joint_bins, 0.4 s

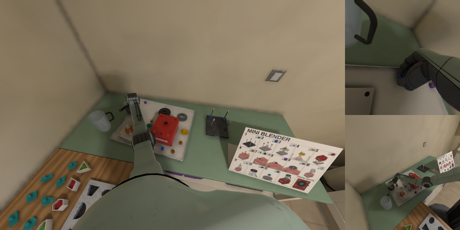R joints 7 46 52 12 -65 -20, 846 -39 32, -3 -1 -100, 98 20 -3, 13, tips 20 41 148, 31 72 150, 8 73 149, -13 49 72. Torso joints 646. Base. Head -29 49. Camera 99 -37 773, 57 -31 -76, -48 -88 0

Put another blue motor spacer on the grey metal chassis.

128 129 138 128 117 128 0 128 128 128 128 128 128 128 128 128 128 129 125 128 128 128 128 128 128
